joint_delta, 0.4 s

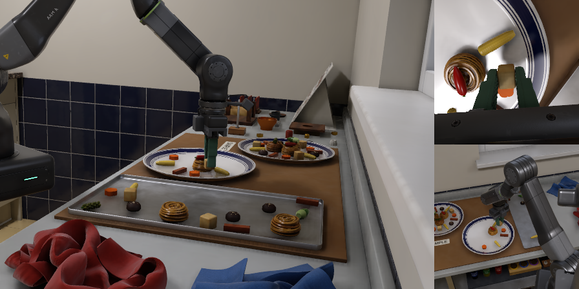R joints -52 50 81 0 48 -1, 444 381 53, 0 0 -100, 80 -60 0, 21. Torso joints 476. Base. Camera 1138 -518 356, -59 78 -22, 79 61 6

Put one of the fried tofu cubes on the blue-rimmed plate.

R500520499501483497513 B500500500
